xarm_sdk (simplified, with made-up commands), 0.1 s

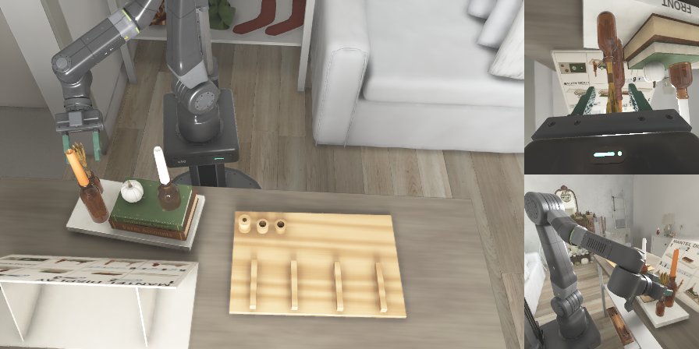R 389 -294 178, 87 3 -50, -4 100 -1, 60. Base. Camera 1216 51 1204, -57 9 -81, 12 99 2
arm.set_servo_cartesian([389.1, -293.8, 177.6, -179.2, 60.2, -176.8])
arm.set_gripper_position(465)
base.move(0.0, 0.0, 0.0)

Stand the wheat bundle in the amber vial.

arm.set_servo_cartesian([389.0, -293.8, 178.0, -179.1, 60.2, -176.7])
arm.set_gripper_position(719)
